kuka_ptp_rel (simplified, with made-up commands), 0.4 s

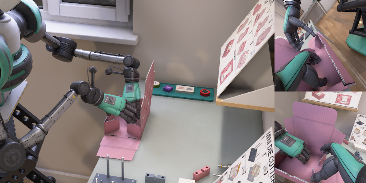R joints 13 13 -43 119 -10 -72 68, 447 37 891, 21 43 -88, 97 -21 13, 89, tips 15 -5 124, 21 99 125, 4 99 125, -12 100 122, -28 100 105. L joints 35 37 -36 88 80 -75 -79, 479 146 818, 16 -3 -99, 16 99 -1, 61, tips 14 -12 124, 20 -88 125, 4 -87 125, -12 -87 122, -27 -88 110. Torso joints 287. Base. Camera 504 -1256 1704, 0 88 -48, 100 1 2

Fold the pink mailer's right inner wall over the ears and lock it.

R: PTP_REL {A1 -0.22, A2 1.91, A3 0.51, A4 5.27, A5 1.37, A6 -3.82, A7 -0.28}
R: GRIP(90.2)
R: SET_thumb({thumb_x -0.1, thumb_y -1.0, thumb_z 0.2})
L: PTP_REL {A1 0.03, A2 0.04, A3 0.03, A4 0.05, A5 0.04, A6 -0.04, A7 0.02}
L: GRIP(64.3)
